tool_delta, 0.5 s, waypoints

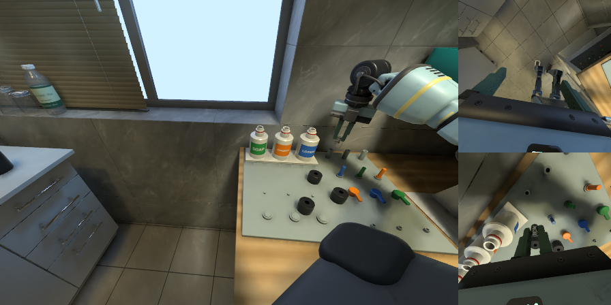R 401 300 504, 0 100 0, 82 0 -58, 15. L -321 105 -25, 0 100 0, 84 0 54, 110. Base. Head -33 36. Camera 455, 0 59 80, 100 0 0

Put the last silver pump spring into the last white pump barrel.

R496435444499500500497 L500500500 B500500500
